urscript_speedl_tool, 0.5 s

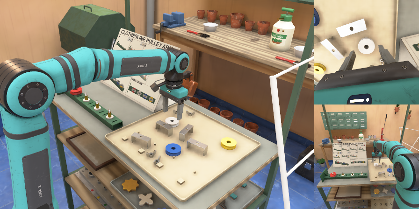R 72 610 1010, 0 100 0, -66 0 75, 69. Camera 667, 1 49 87, 100 -2 0

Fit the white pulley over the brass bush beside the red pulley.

speedl(in_tool([-0.001, 0.000, 0.067, 0.00, 0.00, 0.00]), a=5)
rq_move(95)
